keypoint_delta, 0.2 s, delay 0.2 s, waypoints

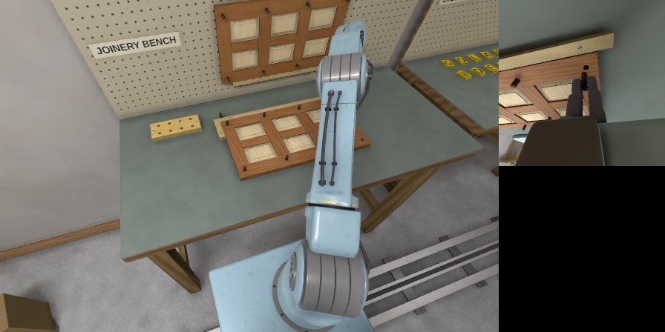R 316 564 770, 0 100 -1, 95 1 31, 8. Base. Camera 633, 0 80 59, 100 0 0

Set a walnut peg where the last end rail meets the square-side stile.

R502502502510501503495501498 B500501500
